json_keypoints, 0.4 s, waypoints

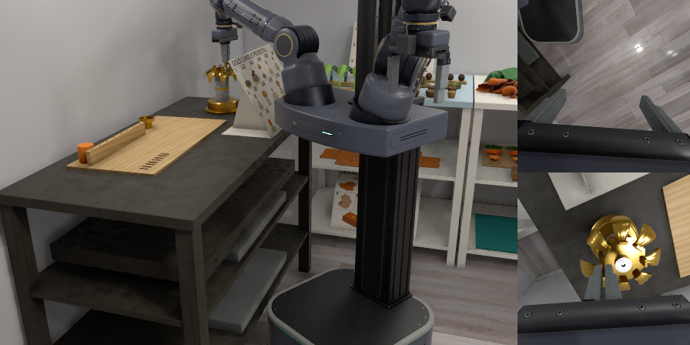R -66 -779 207, 0 0 -100, 96 27 0, 4. L 310 438 329, 0 0 -100, 9 100 0, 110. Base. Camera 1226 1123 581, -57 -74 -35, -79 61 -3
{"right": {"points": [-65.9, -778.2, 327.3, -77.4, -781.9, 207.3, -54.4, -775.3, 207.3]}, "left": {"points": [310.5, 438.5, 448.8, 316.0, 503.2, 328.7, 304.1, 373.7, 328.8]}, "base": [0.0, 0.0, 0.000]}

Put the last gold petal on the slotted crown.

{"right": {"points": [-66.3, -777.2, 318.4, -75.9, -780.3, 198.4, -56.7, -774.8, 198.4]}, "left": {"points": [310.6, 438.7, 448.8, 315.9, 503.2, 328.7, 304.0, 373.8, 328.9]}, "base": [-0.1, -0.1, 0.000]}
